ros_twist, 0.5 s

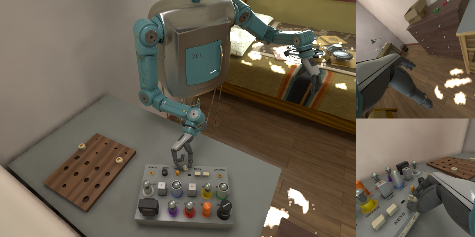R 445 -289 72, 74 -15 -65, -20 -98 0, 13, tips 15 27 124, 16 66 125, 6 43 75. L 396 423 205, 0 0 -100, -100 0 0, 96, tips 15 12 123, 21 -106 124, 4 -106 125. Base. Camera 862 -517 816, -64 32 -70, 47 88 -3

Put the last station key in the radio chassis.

right_twist: {linear: {x: 0.000, y: 0.000, z: -0.002}, angular: {x: 0.00, y: 0.00, z: 0.00}}
right_gripper: {position: 0.005}
right_thumb: {thumb_x: 0.001, thumb_y: 0.012, thumb_z: 0.001}
right_index: {index_x: 0.001, index_y: -0.007, index_z: 0.000}
right_middle: {middle_x: 0.000, middle_y: 0.000, middle_z: 0.000}
left_twist: {linear: {x: 0.000, y: 0.000, z: 0.000}, angular: {x: 0.00, y: 0.00, z: 0.00}}
left_gripper: {position: 0.096}
left_thumb: {thumb_x: 0.000, thumb_y: 0.000, thumb_z: 0.000}
left_index: {index_x: 0.000, index_y: 0.000, index_z: 0.000}
left_middle: {middle_x: 0.000, middle_y: 0.000, middle_z: 0.000}
cmd_vel: {linear: {x: 0.000, y: 0.000}, angular: {z: 0.000}}
